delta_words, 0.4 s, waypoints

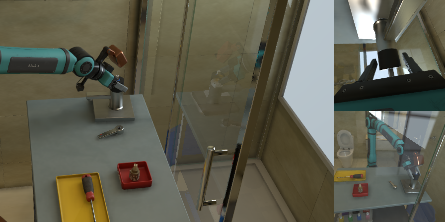R -63 1132 1730, 59 65 48, -62 0 78, 71. Base. Camera 2104, 6 58 81, 99 -11 0

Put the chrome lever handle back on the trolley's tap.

R left 5 up 18 near 4 tipaway 0 open 1 B500500500
